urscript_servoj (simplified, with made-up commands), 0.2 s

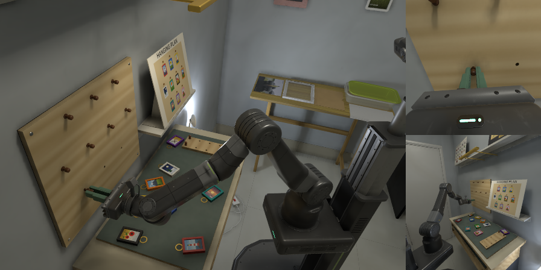R joints -19 50 63 66 -47 -57, 829 84 251, 93 -38 0, -38 -93 0, 11. Torso joints 419. Base. Camera 574 741 953, -10 -80 -59, -100 8 6
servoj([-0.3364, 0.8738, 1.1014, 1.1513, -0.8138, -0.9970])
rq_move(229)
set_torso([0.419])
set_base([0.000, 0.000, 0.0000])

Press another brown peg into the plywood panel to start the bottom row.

servoj([-0.3231, 0.8914, 1.0694, 1.1546, -0.7966, -1.0093])
rq_move(255)
set_base([0.000, 0.000, -0.0004])
